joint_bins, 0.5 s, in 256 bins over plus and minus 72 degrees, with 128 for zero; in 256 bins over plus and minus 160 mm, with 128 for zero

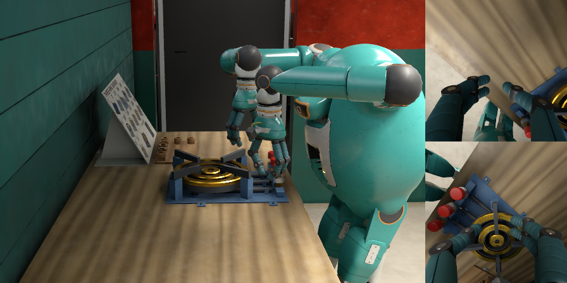R joints 100 18 -63 86 88 -100 54, 396 99 187, 4 0 -100, 83 56 3, 49, tips 0 -34 145, 12 33 146, -12 32 147. L joints 81 88 -67 114 -80 87 -11, 399 331 165, 0 0 -100, 56 -83 0, 21, tips 0 20 145, 12 -18 146, -12 -19 146. Torso joints 482. Base. Camera 815 1586 628, -20 -94 -28, -98 21 0

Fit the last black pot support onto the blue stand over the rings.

130 128 130 127 130 126 128 100 128 128 128 128 128 128 128 128 128 128 128 128 128 128 128 128 43 128 128 128 128 128 128 128 128 128 128 128 128 128
